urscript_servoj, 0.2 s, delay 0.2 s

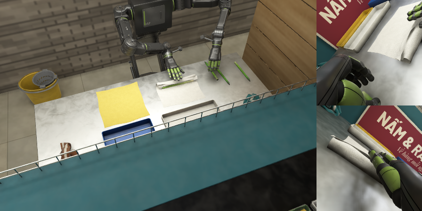R joints 84 9 -116 110 -165 95 -61, 483 20 851, 45 -2 -89, 89 -4 45, 30, tips 56 104 75, 27 144 97, 4 154 102, -18 145 98, -40 123 85. L joints 106 61 -118 102 -92 28 -172, 546 244 925, 14 -9 -99, -82 55 -17, 33, tips 15 -23 124, 21 -71 126, 4 -71 125, -13 -72 121, -28 -73 109. Torso joints 382. Base. Camera 1711 -509 2164, -61 20 -77, 33 94 -2
servoj([1.4729, 0.1566, -2.0325, 1.9252, -2.8722, 1.6552, -1.0648]) # right
rq_move(176) # right
set_thumb([0.056, 0.104, 0.075]) # right
set_index([0.027, 0.144, 0.097]) # right
set_middle([0.004, 0.154, 0.102]) # right
set_ring([-0.018, 0.145, 0.098]) # right
set_little([-0.040, 0.123, 0.085]) # right
servoj([1.8482, 1.0687, -2.0597, 1.7762, -1.6006, 0.4956, -2.9982]) # left
rq_move(167) # left
set_thumb([0.015, -0.023, 0.124]) # left
set_index([0.021, -0.071, 0.126]) # left
set_middle([0.004, -0.071, 0.125]) # left
set_ring([-0.013, -0.072, 0.121]) # left
set_little([-0.028, -0.073, 0.109]) # left
set_torso([0.382])
set_base([0.000, 0.000, 0.0000])

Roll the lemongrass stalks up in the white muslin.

servoj([1.4873, 0.1396, -2.0677, 1.9166, -2.8614, 1.6453, -1.0282]) # right
set_middle([0.004, 0.153, 0.102]) # right
set_ring([-0.018, 0.145, 0.097]) # right
servoj([1.8555, 1.0701, -2.0564, 1.7777, -1.5935, 0.5044, -3.0014]) # left
set_index([0.021, -0.071, 0.125]) # left
set_torso([0.378])
set_base([0.000, 0.000, -0.0001])
